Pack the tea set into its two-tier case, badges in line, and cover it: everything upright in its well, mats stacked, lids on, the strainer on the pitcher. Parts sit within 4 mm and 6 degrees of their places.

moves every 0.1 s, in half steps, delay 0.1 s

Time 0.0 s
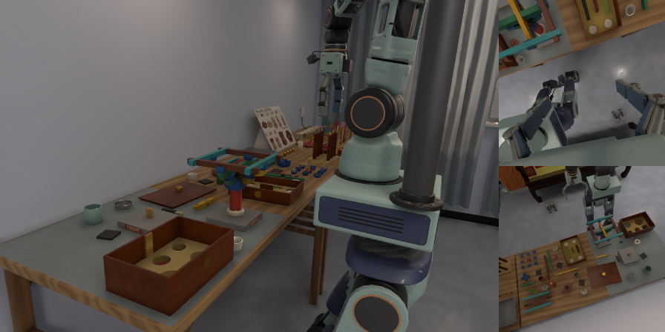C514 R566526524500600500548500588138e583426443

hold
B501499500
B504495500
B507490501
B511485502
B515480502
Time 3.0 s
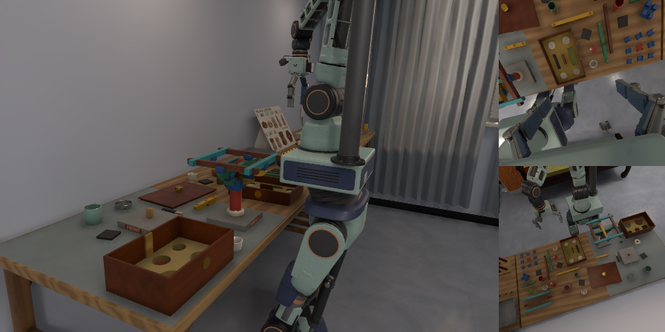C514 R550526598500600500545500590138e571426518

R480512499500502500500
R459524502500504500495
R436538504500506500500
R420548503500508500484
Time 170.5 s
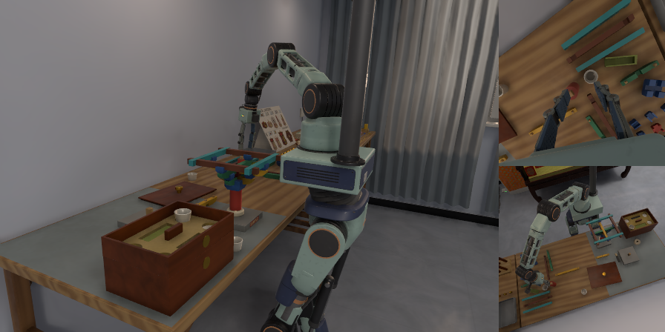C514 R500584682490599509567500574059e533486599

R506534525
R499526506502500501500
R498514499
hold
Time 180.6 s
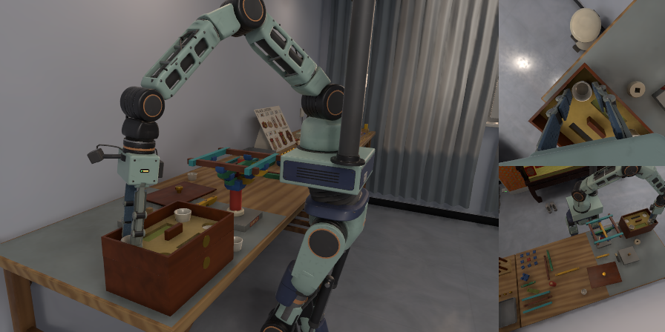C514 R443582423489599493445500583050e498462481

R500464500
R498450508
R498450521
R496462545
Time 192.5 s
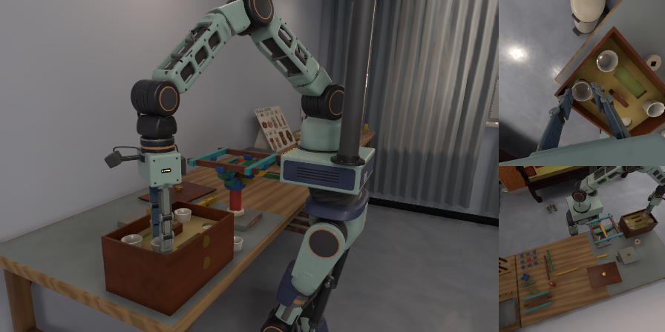C514 R461581413500600501449499586043e502462474

R500512500
R500514500
R500510500
hold
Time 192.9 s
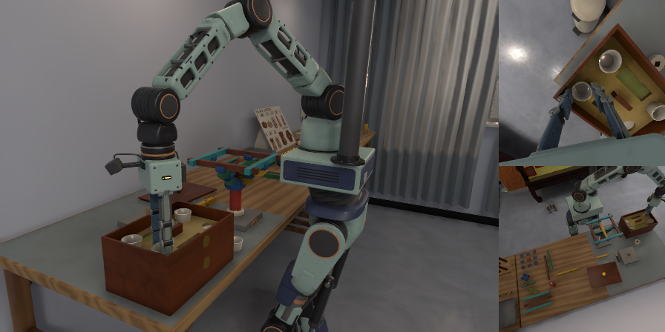C514 R461583413500600501449499586043e501464473

hold
R500502500500500500510
R500502500500500500506
hold
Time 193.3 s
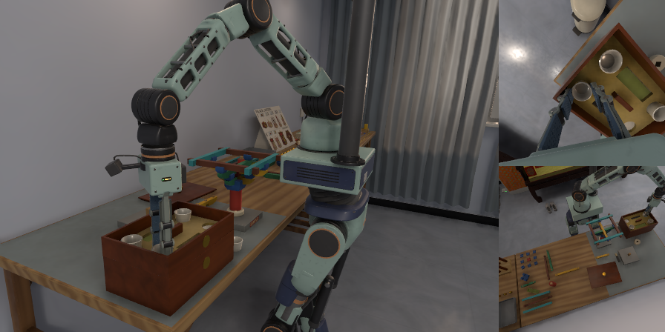C514 R461583413500600501449499586049e501464473

hold
R500488500
R500466500
R503452504
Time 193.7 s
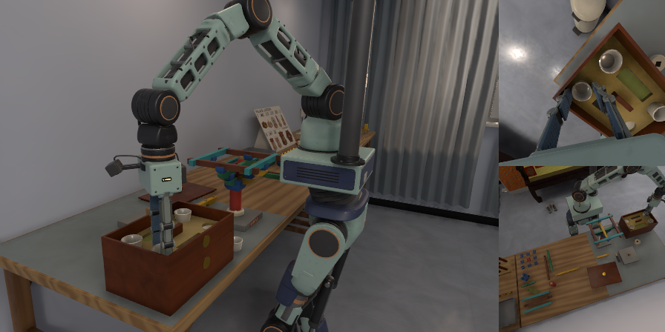C514 R461580413500600501449499586049e502462474

R507448512
R518460531500500500503e515462534
R531474551
R543484572500500500506
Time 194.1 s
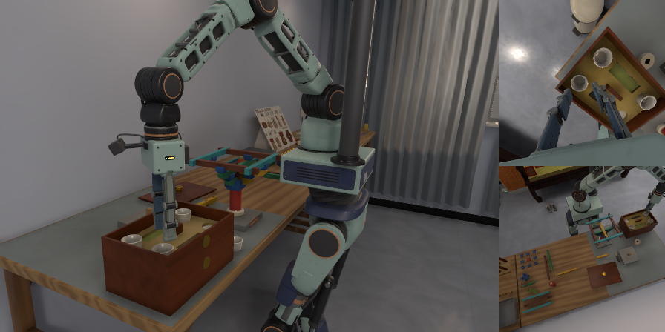C514 R465572419500600500449500586052e506454481

R551490583
R555494587501500498505
R554496589
R554498591501500498505
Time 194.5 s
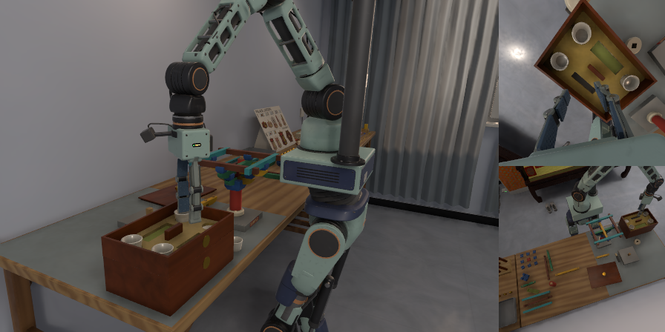C514 R475570436500600500449500586062e515442492

R554502591
R554504589
R553508586
R549510582
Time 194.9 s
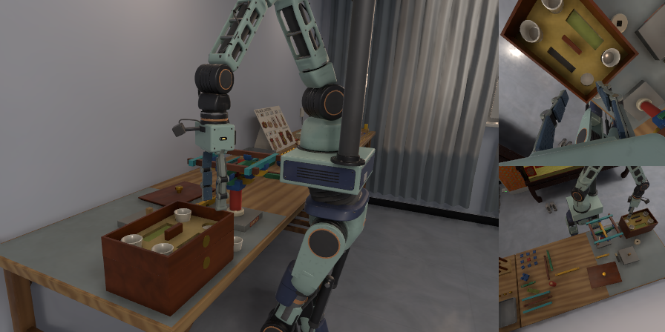C514 R486571455500600500449500586067e525434502

R544514573
R533524552
R519536529
R508544515
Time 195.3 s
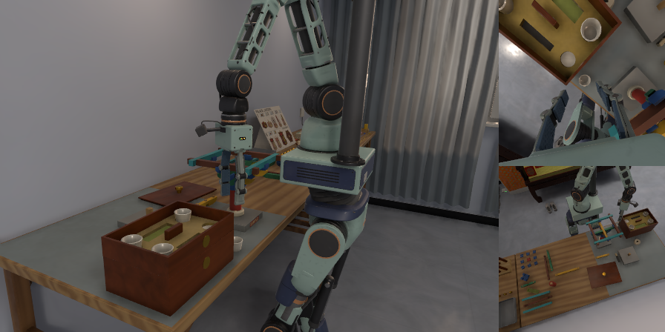C514 R495575469500600500449500586067e528433505

R502540505500500500500
R502528501
hold
R500502500
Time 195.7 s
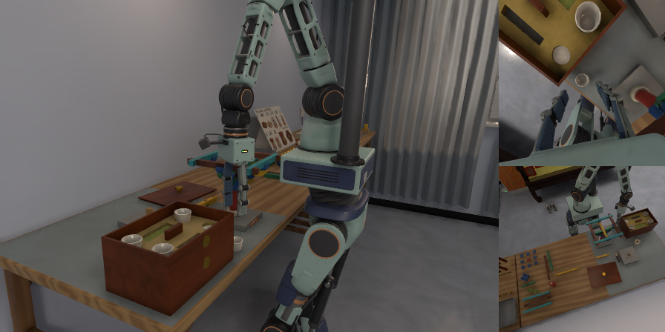C514 R496583470500600500449500586067e523435502

hold
hold
hold
R500520500
R500542500
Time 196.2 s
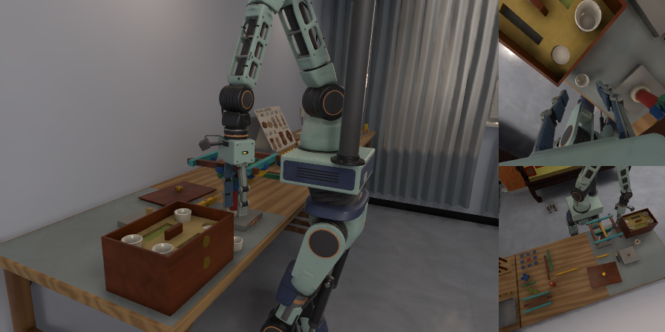C514 R496584470500600500449500586067e522436501

R502560501
R502566501
R502568501
R500564500
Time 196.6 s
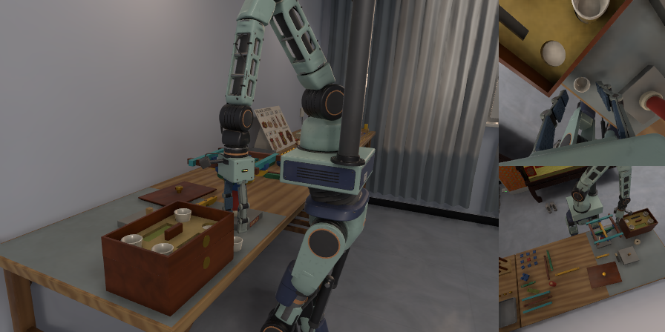C514 R496600470500600500449500586067e512444491

R500550500502500501500
R500534500
R500518500
hold
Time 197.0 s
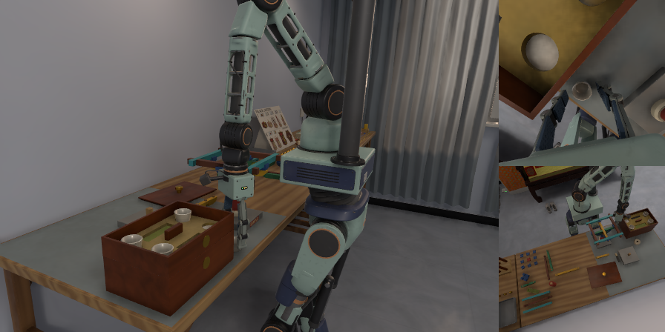C514 R496606470500600501449499586067e508450484

hold
R502500501500500500460
R500500500500500500460
R500500500500500500460
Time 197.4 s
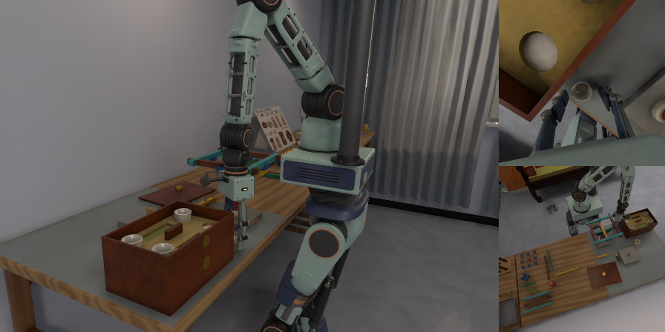C514 R496606470500600501449499586057e508450484

R500500500500500500460
R500500500500500500460
R500500500500500500490
R500500500500500500490
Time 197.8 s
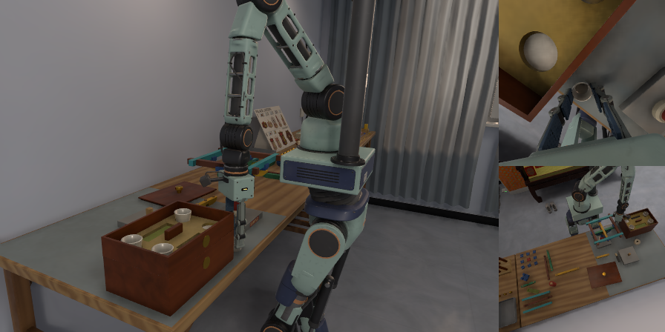C514 R496606470500600501449499586043e508450484

R500500500500500500490
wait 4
R500478500
R500452500
R500424500
R500406500
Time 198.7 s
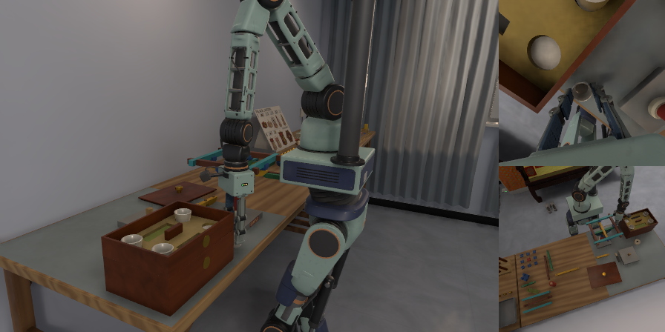C514 R496599470500600501449499586043e513443491

R500396500
R498396499
R486404487500498500500
R472418471500496500500
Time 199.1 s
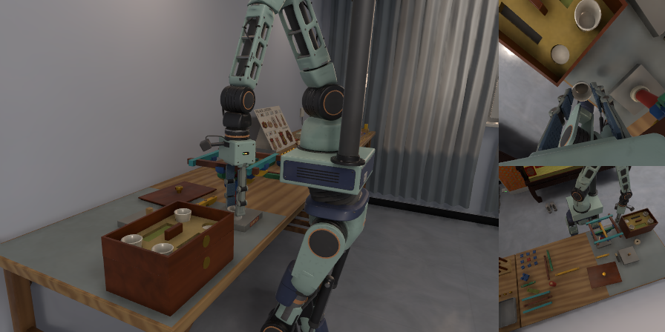C514 R495575469499600500448499586043e529432505

R457438452501492498500
R443456439501490498500
R445486440500492500500
R453512450498494499500
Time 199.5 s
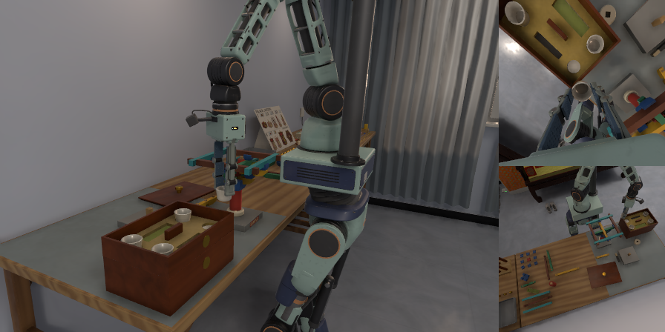C514 R486565459500600501444499583043e526433504

R473540469497496501500
R486556487
R497554496
R500542500
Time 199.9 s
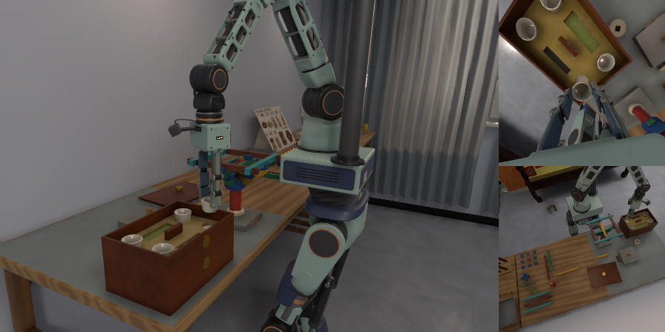C514 R480574454500600500442500581043e517439499

R500522500
hold
hold
hold
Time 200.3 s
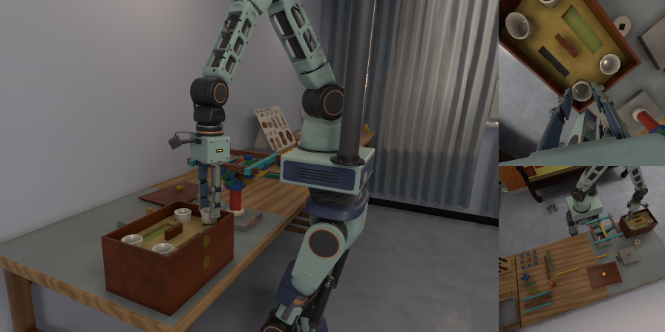C514 R480578453499600500442500581043e515440498

R500510500
R500518500503500499500
R500518500
R501512498
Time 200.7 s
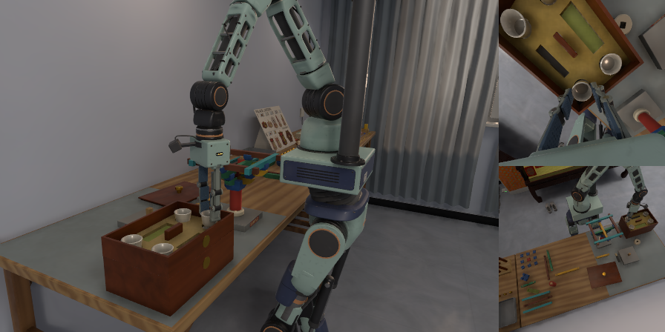C514 R480581453500600501442499581043e514442496

R501512498
R500514500
R500510500
hold
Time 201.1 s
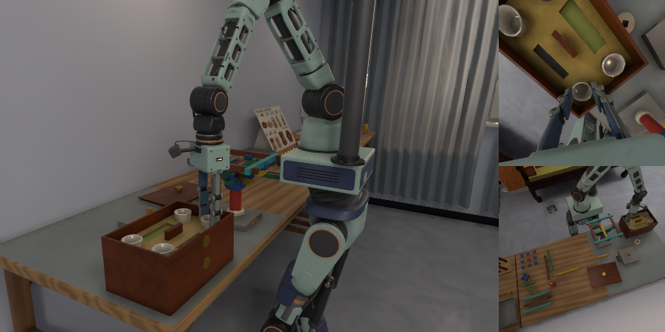C514 R480583453500600501442499581043e512443495

hold
R500502500498500499510
R500502500498500499507
R500500500500500500500
hold
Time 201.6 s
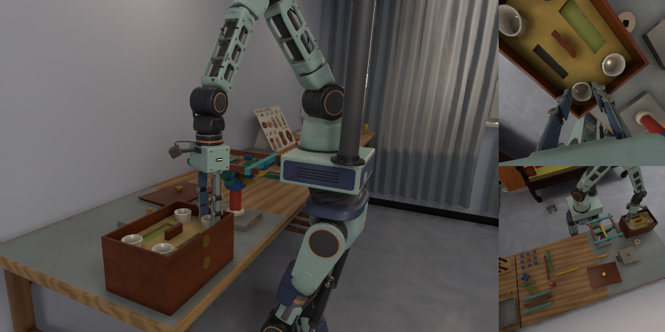C514 R480583453500600501442499581050e512443495

R500486500
R500466500
R498446504500502500500
R492436507501504498500
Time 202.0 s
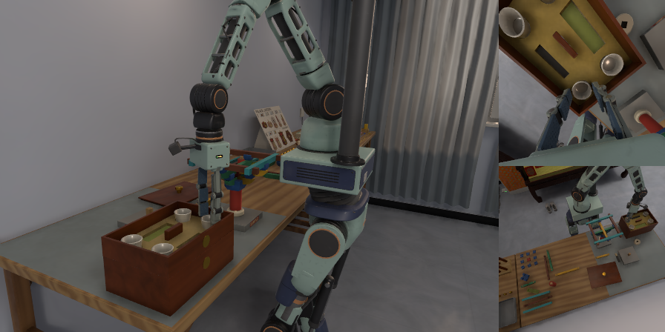C514 R480578453500600501442499581050e516440498

R478442523502510496500
R459460542503520495500
R441482560503528495493
R431502573504534493500
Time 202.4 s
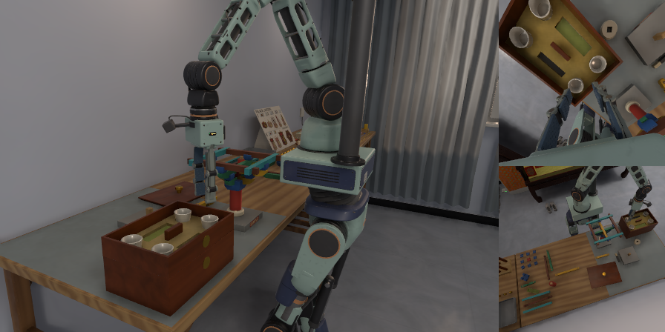C514 R474568460502600502451499587050e518437504

R432518580504538491488
R433526583503538490500
R435532586502538492495
R442536587502536492500
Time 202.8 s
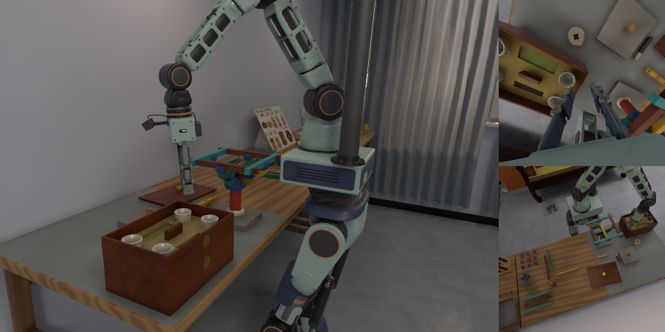C514 R459571477510599502477500597036e507443509

R447540590502536492494
R452542593502536492500
R460544592501536494500
R463548593501536494500
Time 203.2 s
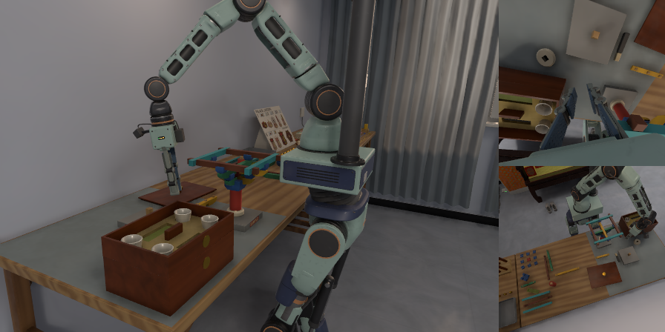C514 R448580497517599499504500600027e497452517

R468550593499536493500
R470552592498534495500
R475550588498530495497
R481546575498526495497
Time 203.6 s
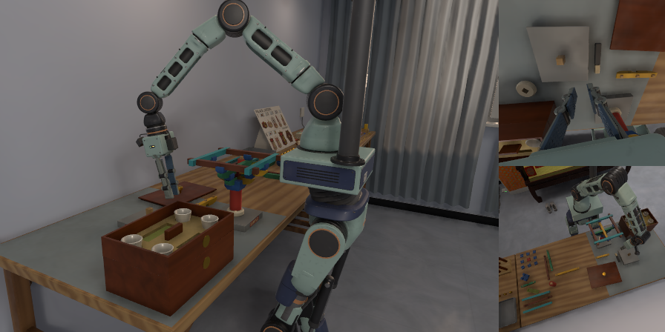C514 R441591517522597493530500595027e488463527

R485540557499522497500
R490534539501516498500
R494524522500508500500
hold
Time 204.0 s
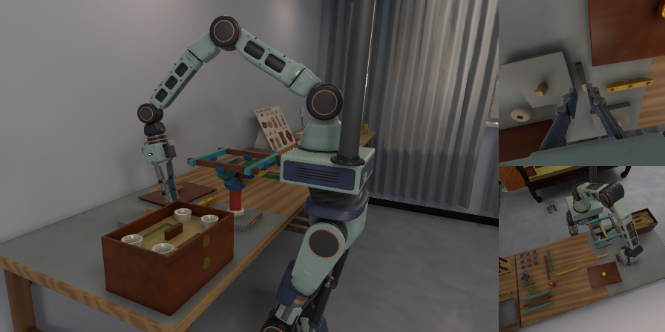C514 R439600529524597489543500590024e484470533

hold
hold
hold
hold
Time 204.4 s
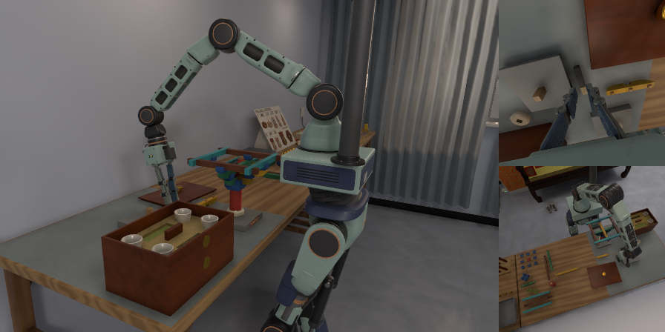C514 R438600529523597489544500590024e484470533

R502520501
R503540499501498498500
R503544499
R500534500
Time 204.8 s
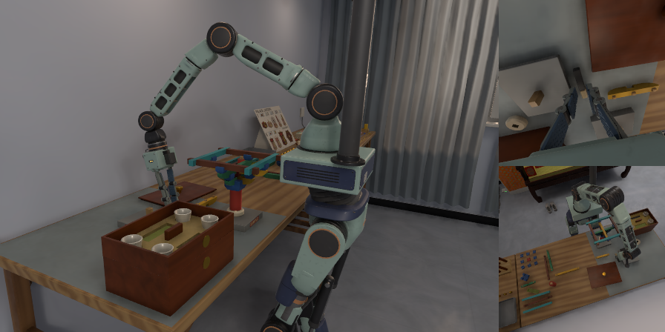C514 R439607529524596489543499590024e482474533

R502520501
hold
R500500500
R500500500500500500476
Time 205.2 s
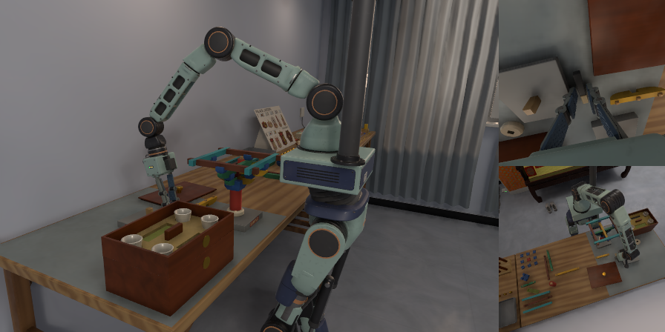C514 R439609529524597489543499590024e481476533

hold
hold
hold
hold
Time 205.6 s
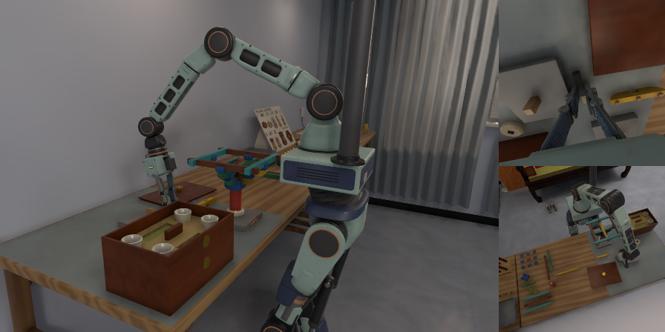C514 R439609529524597489543499590015e481476533

hold
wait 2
R500478500
R499456497
R498436486500494500500
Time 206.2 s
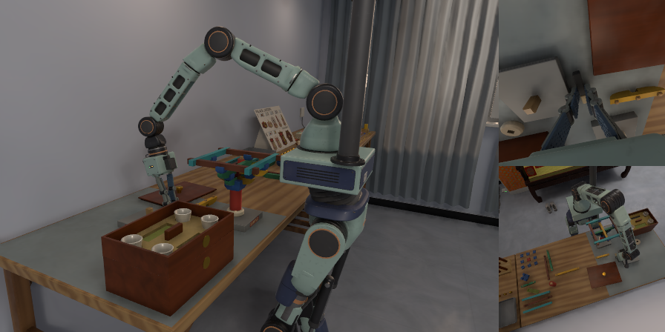C514 R439606529524597489543499590015e482473533

R497428470500488500500
R495426446500478500500
R496430427501470498500
R495440415501466498500
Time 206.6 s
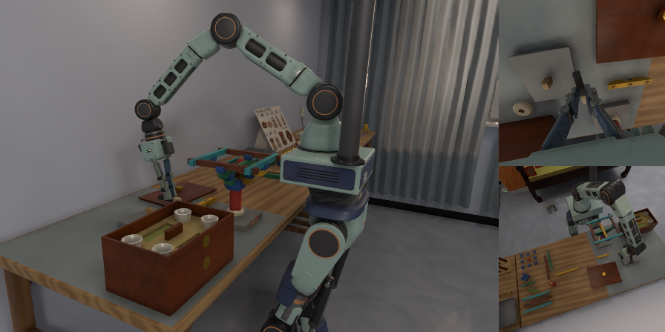C514 R438589518525597493529499596015e487464526

R493448410500464500500
R497456411498464499500
R500460413498464499500
R505464413500464500500
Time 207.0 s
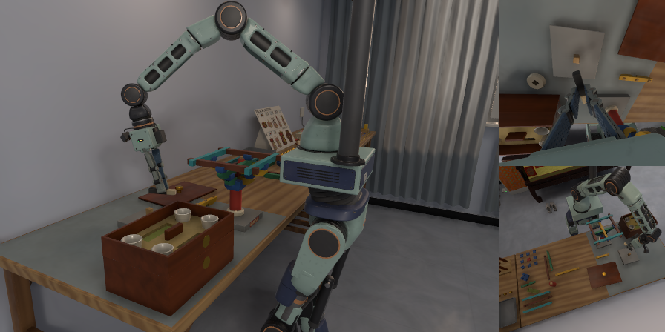C514 R437579499526597500502500600015e489460516

R508466415500464500500
R513470415500464500500
R515472418500464500500
R522474419500462500500
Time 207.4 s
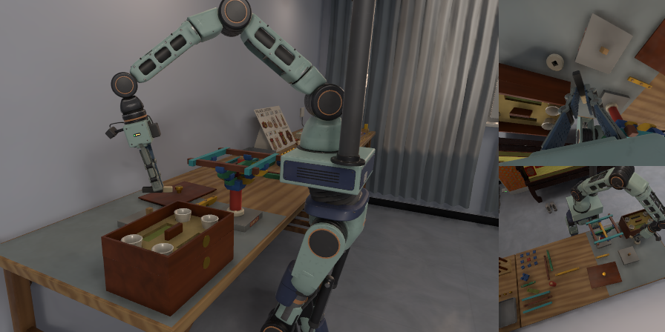C514 R440572480525597507475499597015e491459507

R527478422500462500500
R533480423498464499500
R538482423498464499500
R542486427500464500500
